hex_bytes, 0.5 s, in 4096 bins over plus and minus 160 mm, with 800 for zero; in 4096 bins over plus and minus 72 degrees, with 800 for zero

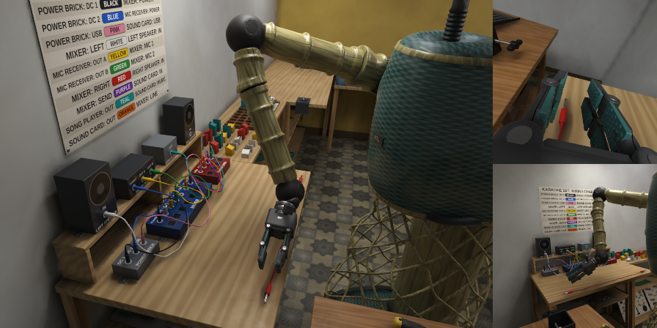R 75 666 727, -29 38 -88, -95 0 31, 34. Base. Camera 762, 1 46 89, 100 -2 0

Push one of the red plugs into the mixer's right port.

7057CA880800800800B2C800800800
